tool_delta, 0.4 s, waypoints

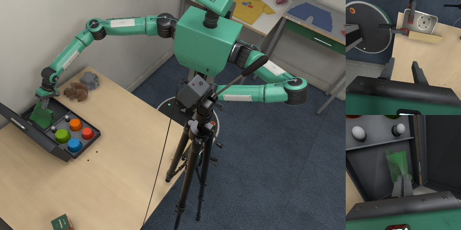R -616 1306 938, -29 87 -41, -49 -50 -71, 3. L 255 1172 852, -17 98 5, -54 -4 -84, 43. Base. Camera 1418, 9 81 58, 99 -11 0

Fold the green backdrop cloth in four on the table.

R500476506505500500501 L500500500500500500500 B500500500
